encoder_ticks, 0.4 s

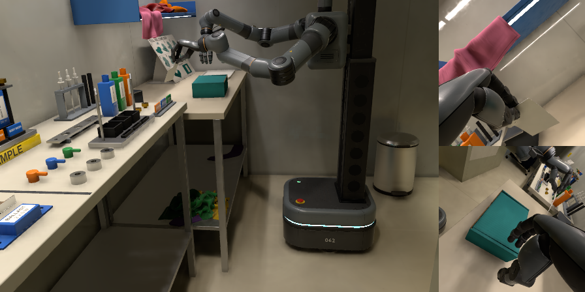R joints 63 44 -31 78 95 -95 -49, 632 -158 949, -1 -6 -100, -1 100 -6, 52, tips 17 12 123, 27 81 125, 6 81 124, -16 81 121. L joints 35 55 -35 108 2 -46 62, 713 206 998, 67 -3 -74, -74 8 -67, 0, tips 16 -38 123, 24 -48 124, 6 -51 125, -12 -45 120. Torso joints 546. Base. Camera 223 1885 1187, 17 -93 -33, -98 -17 -5
2761,2553,1697,2936,3129,964,1493,52,17,12,123,27,81,125,6,81,124,-16,81,121,2448,2677,1654,3280,2075,1523,2755,0,16,-38,123,24,-48,124,6,-51,125,-12,-45,120,546,0,0,2048

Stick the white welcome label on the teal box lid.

2760,2553,1697,2937,3129,965,1492,52,17,13,123,27,81,125,6,81,124,-16,81,121,2528,2546,1551,3335,1979,1274,2778,0,20,-62,112,23,-31,115,6,-43,121,-12,-44,119,546,0,0,2048
